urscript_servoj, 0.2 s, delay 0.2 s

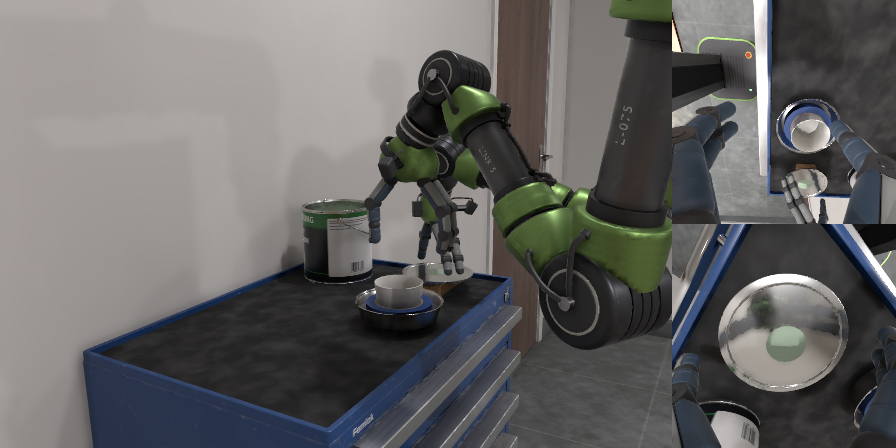R joints -2 5 109 -25 -89 -137, 513 -240 45, -7 7 -100, -69 72 10, 126, tips 0 -95 133, 12 94 134, -12 94 134. L joints -30 3 135 -18 -101 -161, 426 59 173, 0 0 -100, 100 -3 0, 100, tips 0 59 145, 12 -58 146, -12 -58 147. Torso joints 761. Camera 29 854 382, 54 -82 -20, -84 -55 -3
servoj([-0.0395, 0.0816, 1.9017, -0.4344, -1.5570, -2.3861]) # right
rq_move(0) # right
set_thumb([0.000, -0.095, 0.133]) # right
set_index([0.012, 0.094, 0.134]) # right
set_middle([-0.012, 0.094, 0.134]) # right
servoj([-0.5310, 0.0514, 2.3490, -0.3194, -1.7560, -2.8101]) # left
rq_move(53) # left
set_thumb([0.000, 0.059, 0.145]) # left
set_index([0.012, -0.058, 0.146]) # left
set_middle([-0.012, -0.058, 0.147]) # left
set_torso([0.761])

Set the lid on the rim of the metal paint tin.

servoj([-0.0390, 0.0626, 1.8513, -0.4357, -1.4916, -2.3561]) # right
set_thumb([0.000, -0.093, 0.133]) # right
set_index([0.012, 0.092, 0.134]) # right
set_middle([-0.012, 0.092, 0.135]) # right
servoj([-0.5312, 0.0533, 2.3482, -0.3196, -1.7572, -2.8104]) # left
set_index([0.012, -0.058, 0.147]) # left
